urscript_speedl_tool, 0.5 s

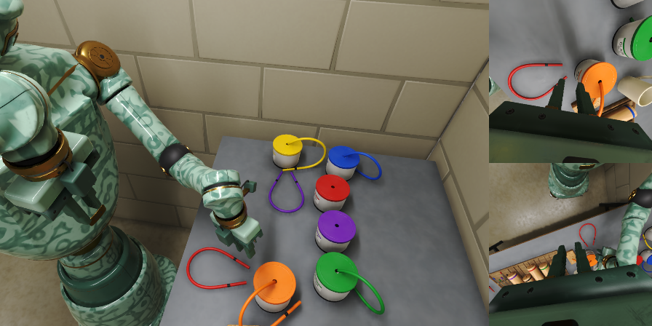R -245 407 284, 3 100 9, 27 -9 96, 18. L 5 680 362, 23 97 -9, 71 -23 -66, 23. Camera 805, 0 73 69, 100 0 0

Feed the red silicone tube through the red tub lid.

speedl(in_tool([0.000, 0.000, 0.000, 0.00, 0.00, 0.00]), a=5) # right
rq_move(213) # right
speedl(in_tool([-0.115, -0.042, 0.065, 0.06, 0.47, 1.07]), a=5) # left
rq_move(201) # left
